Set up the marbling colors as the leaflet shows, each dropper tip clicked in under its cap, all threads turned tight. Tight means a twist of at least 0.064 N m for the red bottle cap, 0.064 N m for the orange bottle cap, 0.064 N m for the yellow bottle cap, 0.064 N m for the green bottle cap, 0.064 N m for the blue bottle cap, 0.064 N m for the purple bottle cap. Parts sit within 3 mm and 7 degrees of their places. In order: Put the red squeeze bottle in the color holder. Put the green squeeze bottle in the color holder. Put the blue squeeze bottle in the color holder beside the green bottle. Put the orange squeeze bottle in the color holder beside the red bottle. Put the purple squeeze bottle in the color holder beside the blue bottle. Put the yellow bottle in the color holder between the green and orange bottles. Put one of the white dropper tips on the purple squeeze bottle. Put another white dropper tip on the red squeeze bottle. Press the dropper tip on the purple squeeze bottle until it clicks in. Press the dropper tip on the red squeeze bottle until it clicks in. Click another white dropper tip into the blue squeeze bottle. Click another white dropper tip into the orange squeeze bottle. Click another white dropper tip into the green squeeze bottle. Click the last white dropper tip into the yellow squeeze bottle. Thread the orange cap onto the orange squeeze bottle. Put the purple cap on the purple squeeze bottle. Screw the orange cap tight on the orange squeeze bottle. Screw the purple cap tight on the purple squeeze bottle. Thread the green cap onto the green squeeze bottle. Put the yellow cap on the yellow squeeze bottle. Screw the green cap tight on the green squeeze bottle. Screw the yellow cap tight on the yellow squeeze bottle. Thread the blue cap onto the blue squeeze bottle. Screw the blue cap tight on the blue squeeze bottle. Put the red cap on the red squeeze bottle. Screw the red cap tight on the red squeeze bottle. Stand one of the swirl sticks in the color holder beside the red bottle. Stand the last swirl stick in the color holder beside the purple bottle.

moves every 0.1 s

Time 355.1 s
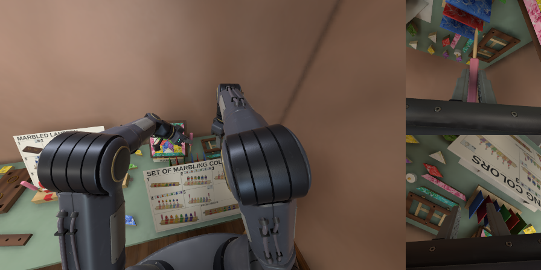C543 R522608354500600500434500425040e520537276 L485622372559573534446505584013e456544282

hold
hold
L490499497500497501500
L479500495499493502500
L467500492498489503500
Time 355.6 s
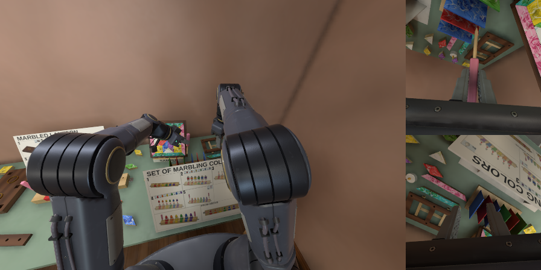C543 R522608354500600500434500425040e520537276 L480622371556575537440505580013e455543281

L459501492498485504500
L454501491499484504500
L451501491500483504500
L450501491500482504500e496493486
L451502491500482504500e497495488
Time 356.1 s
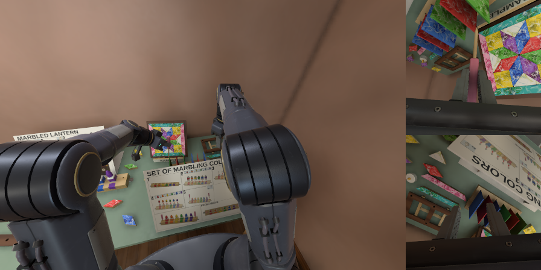C543 R522608354500600500434500425040e520537277 L455623367537578550419501558013e451539273

L451503491501482503500e494496489
L451504491502482502500e491496490
L452507490503483502500e489497492
L452509489504482501500e486497493
L453512488505482501500
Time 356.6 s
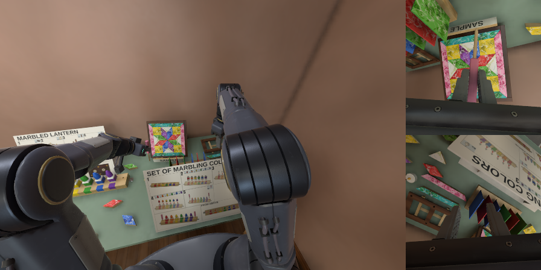C543 R522608354500600500434500425040e520537277 L429627363517576563404497529013e445537267

L454515488506483500500
L454518487506483500500
L455519487507484499500e464504497
L461520487507486499500e470506501
L465520487506487499500e488507511
